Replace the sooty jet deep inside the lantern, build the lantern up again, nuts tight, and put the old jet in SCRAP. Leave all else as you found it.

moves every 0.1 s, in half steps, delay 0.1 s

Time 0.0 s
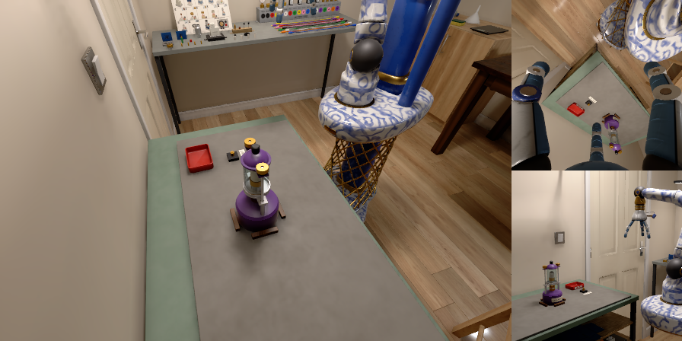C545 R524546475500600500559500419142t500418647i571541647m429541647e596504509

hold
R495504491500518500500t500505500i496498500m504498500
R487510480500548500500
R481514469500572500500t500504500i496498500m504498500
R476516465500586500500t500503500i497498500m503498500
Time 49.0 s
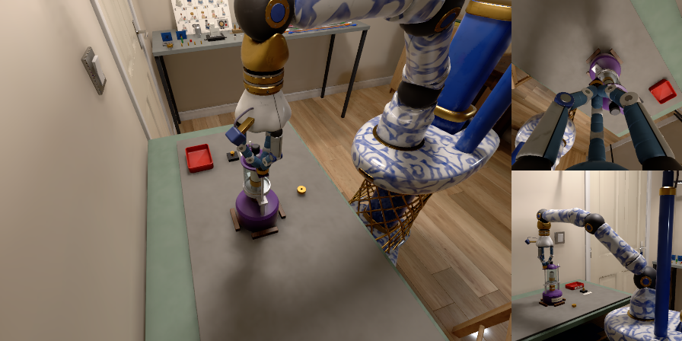C545 R501580335500600499445500583000t500493648i508505648m494504647e574524372

Rt500509496i490494494m511493494
hold
R497514499500492500500t500507496i492495495m509493495
R497514499500454500500
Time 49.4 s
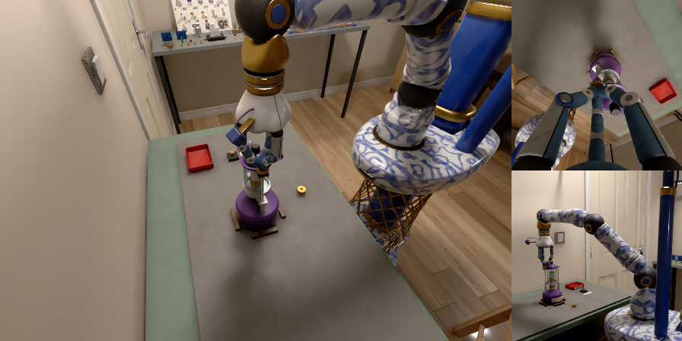C545 R502580335500600500444500583000t500494647i507504647m494505647e574524372

R497514499502412499500
R498512496502390499500t500508496i491494494m510493494
R498512496502386499500i491494495
R499514498500386500500
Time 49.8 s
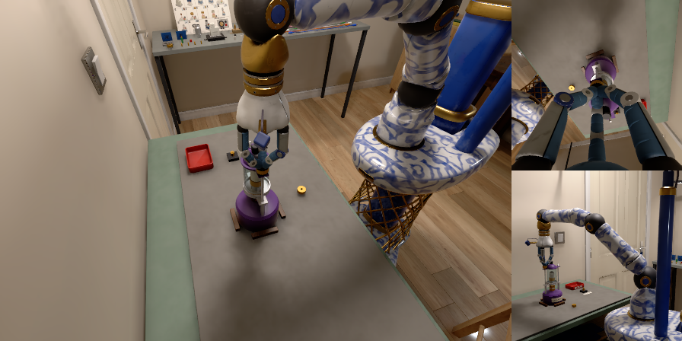C545 R501580335500600500406500535000t500494647i507504647m494504647e572524375

R499514498500386500500
R499514498502386499500
R501514497502386499500
R501514497502386499500
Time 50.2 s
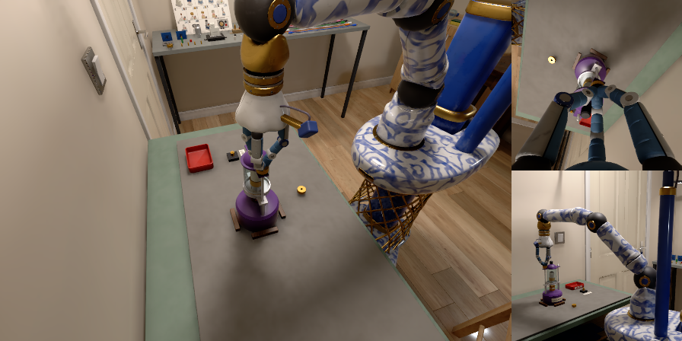C545 R501580335499600500411500454000t500494647i507504647m494504647e571523378

R501514497502384499500i491494495
R501514497502386499500
R502514499502386499500
R502514499502384499500
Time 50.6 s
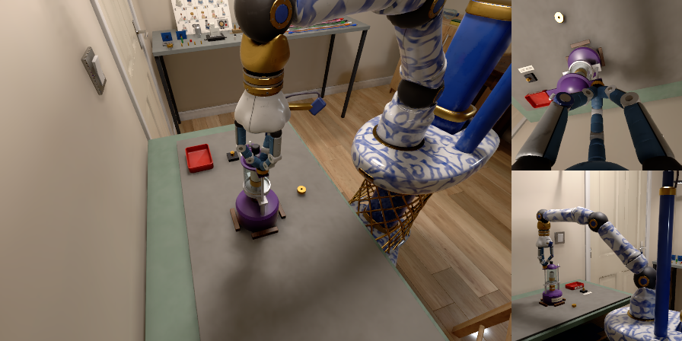C545 R501580335499600500474500403000t500494647i506505647m494504647e569522381

R502514499504384498500
R502514499504386498500
R503514501504386498500
R503514501502386499500
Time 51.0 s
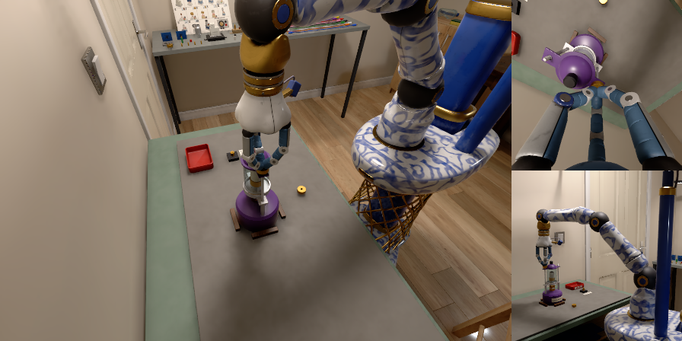C545 R501580335499600500554500416000t500494647i506504647m494504647e567522383

R501514502502384499500
R501514502504386498500
R501514502504386498500
R499514503504386498500t500509496
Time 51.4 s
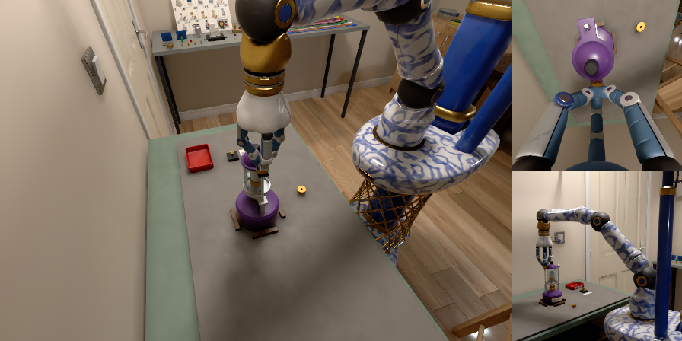C545 R501580335499600500599501484000t500494647i506504647m494503647e565523386

R499514503502392499500
R499514503502432499500
R499514503502474499500
hold
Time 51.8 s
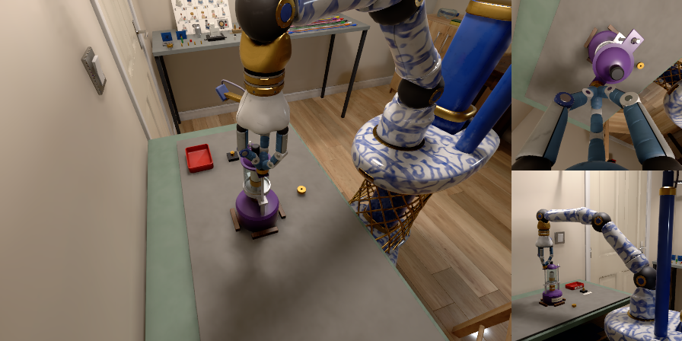C545 R501580335499600499590501543000t500494647i506504647m494503647e564523388

hold
R498496501
R499494503502508499500
R499494503500550500500
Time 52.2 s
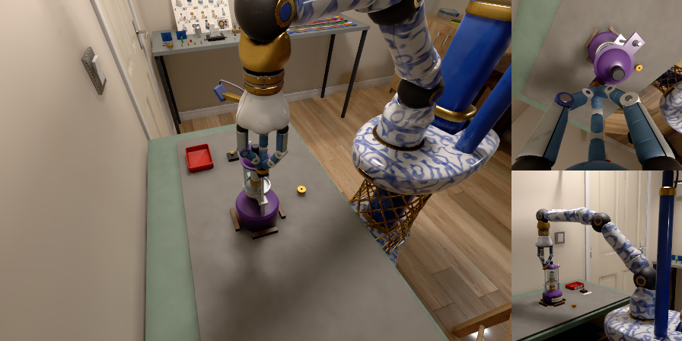C545 R501580335500600500591500542000t500494647i507504647m494504647e564523387

R501498502499594498500
R500500500499616498500
R500500500498622501500
R500498500498622501500
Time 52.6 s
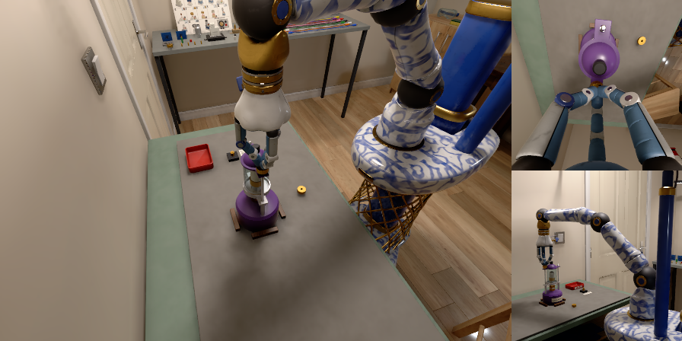C545 R501579335500600500594500466000t500494647i507504647m494504647e566523385

R500498500499622498500
R500500500499620498500t500505498i495497497m506495497
R500500500500622500500
R501500502500622500500m506496496
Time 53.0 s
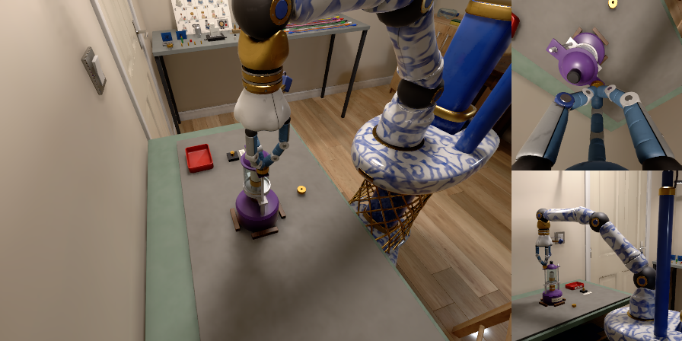C545 R501579335500600500532500405000t500494648i507504647m494504648e567523383

R500500500500620500500t500505497i495497497m506496496
R500500500498620501500
R500500500498622501500t500504497m506496497
R500500500499622498500
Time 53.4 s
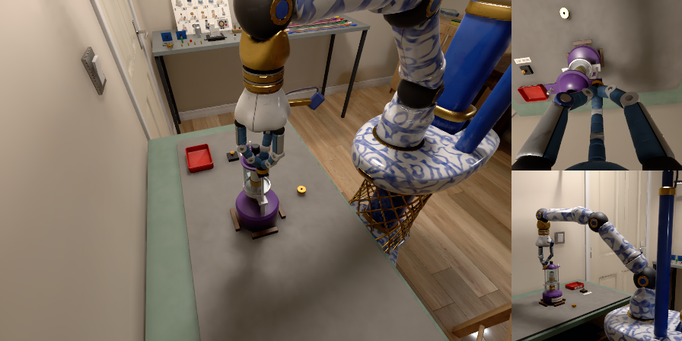C545 R501579335499600500446500416000t500494647i507504647m494504647e569522380

R500500500499622498500
R500500500498620501500m506497497
R501500502498622501500
R500500500497622499500
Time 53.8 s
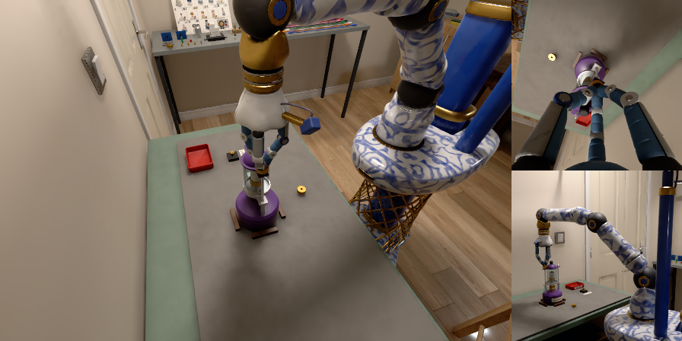C545 R501579335500600500401500489000t500493647i507504647m494504647e571523378

R500500500499622498500
R500500500500622500500
R500500500500622500500t500504498
R500500500500622500500e510506481
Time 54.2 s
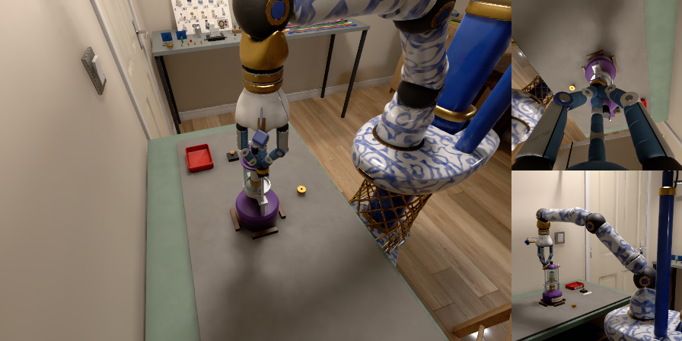C545 R501579335500600500430500571000t500493647i507504647m494504647e572524375

R500500500498622501500m505497497
R500500500498622501500
R501500502499620498500
R500500500499620498500
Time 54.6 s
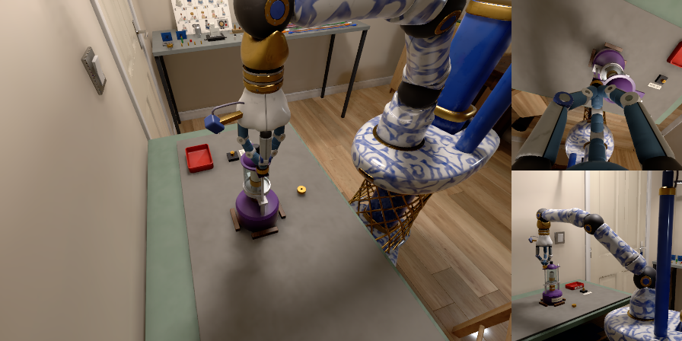C545 R501579335500600500512500599000t500493647i507504647m494504647e574525371

R500502500500614500500
R500508500500572500500
R500514500500526500500m505498497
R500514500
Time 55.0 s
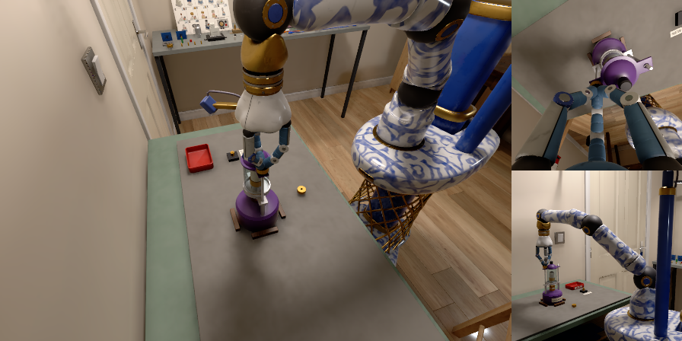C545 R501580335500600500562500579000t500493647i507504647m494504647e575526369

R498514501500492500500t500505497i493496496m507496496
R498514501502450499500t500508496i491495495m510495495
R498514501502404499500m510494495
R497514499502380499500i491495495
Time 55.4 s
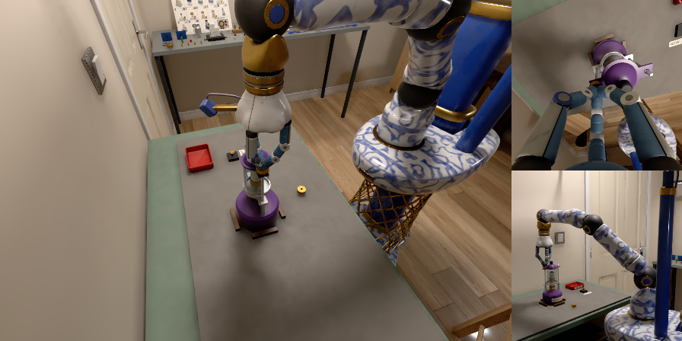C545 R501580335500600500532500595000t500493646i507504646m494504646e574525371

R499514498503376501500t500508496
R499514498503376501500m510494495
R499514498502374499500t500509497
R497514499502374499500
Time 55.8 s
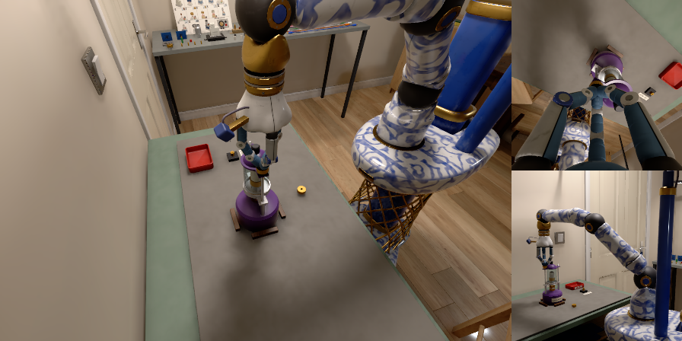C545 R501580335499600500446500584000t500494646i507504646m495504646e573524374

R499514498502374499500m510493495
R498514501502376499500e496500509
R498514501502376499500
R500514500502376499500
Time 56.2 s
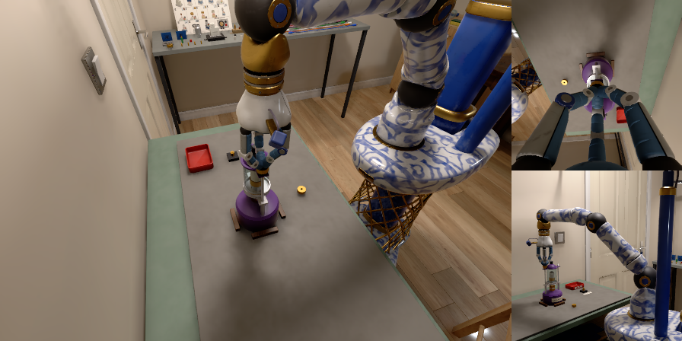C545 R501580335499600500401499510000t500495647i507505647m495505647e572523376

R499514498502376499500
R499514498502376499500
R500514500502376499500
R500514500502374499500
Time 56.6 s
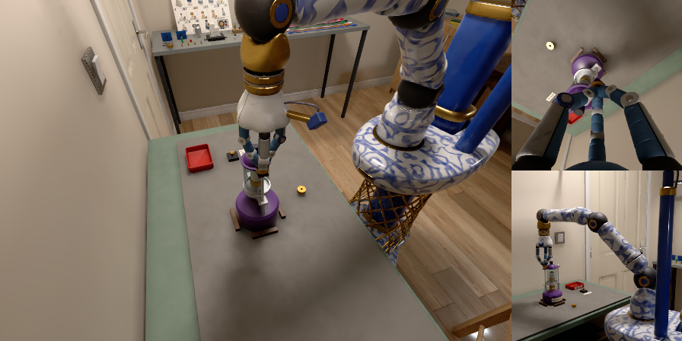C545 R501580335499600500430499429000t500495647i507505647m495505647e570523380

R499514498502374499500
R499514498502374499500
R500514500502376499500
R500514500502376499500
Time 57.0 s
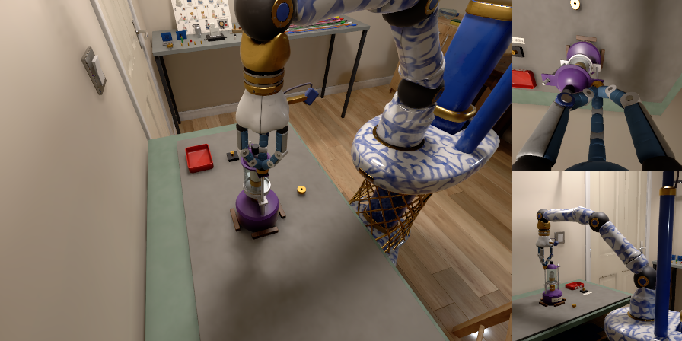C545 R501580335499600500512500401000t500495647i507505647m494505647e568522383

R500514500504376498500
R500514500504376498500
R500514500502376499500
R501514502502376499500
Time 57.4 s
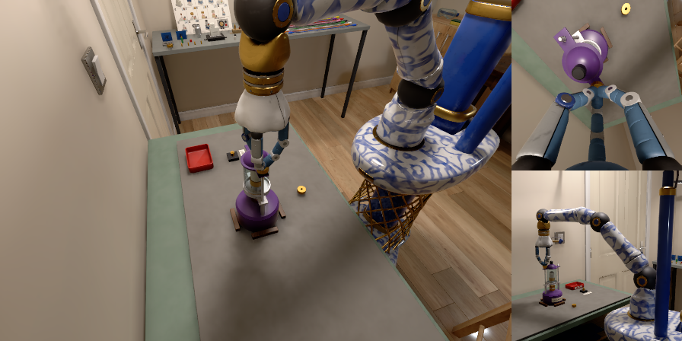C545 R501580335499600500585500447000t500495647i507505647m494504647e566523385

R501514502502374499500
R501514502502374499500t500508496
R501514502503384501500
R498514501503426501500
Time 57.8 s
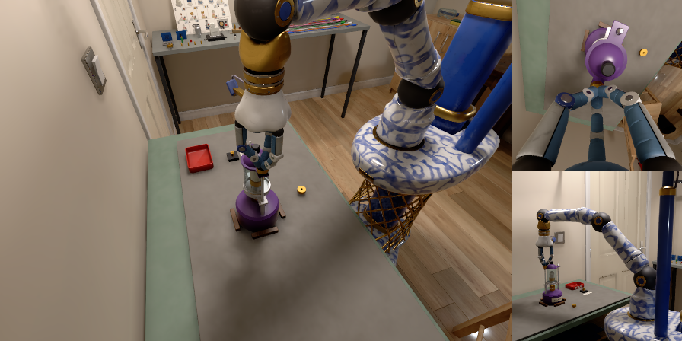C545 R501580335499600499595501531000t500494647i507504647m494504647e564523388

R498514501502470499500
hold
hold
R498504501
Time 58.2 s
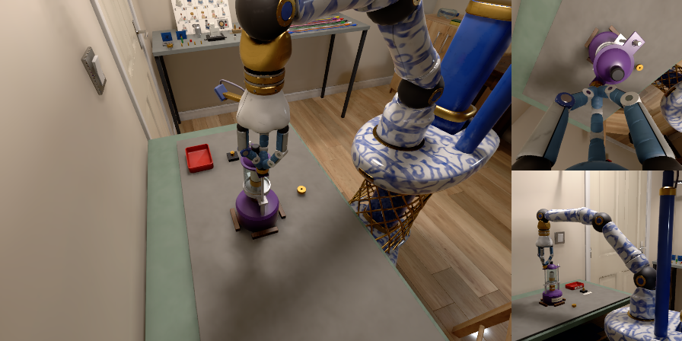C545 R501580335499600499590501543000t500494647i507504647m494504647e563523388

R499494503502506499500
R499494503502548499500
R501494502500594500500
R499498498498616501500
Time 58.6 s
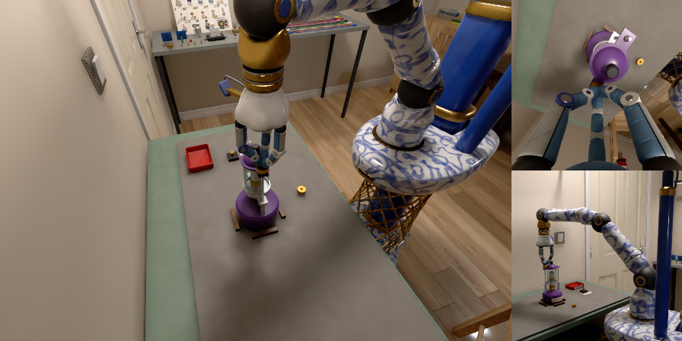C545 R501579335500600500600500510000t500494647i507504647m494504648e564523387

R499500498497620499500
R502500499499620498500
R501498502499622498500
R500500500500622500500t500506497i494496497m507495496
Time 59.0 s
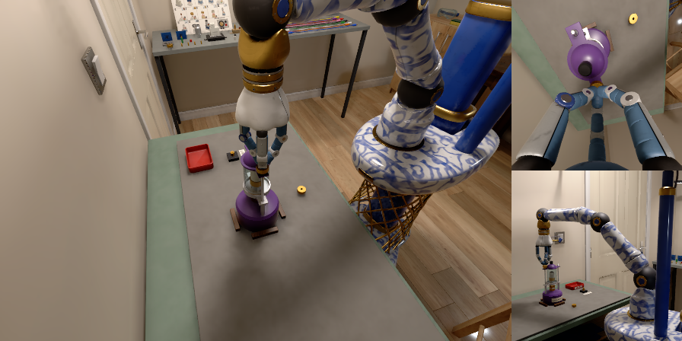C545 R501579335500600500570500429000t500494647i507504647m494504648e566523385

R500500500500622500500t500504497i495497497m506496496
R500500500500622500500i495497497
R500500500498622501500
R500500500498622501500m506496497
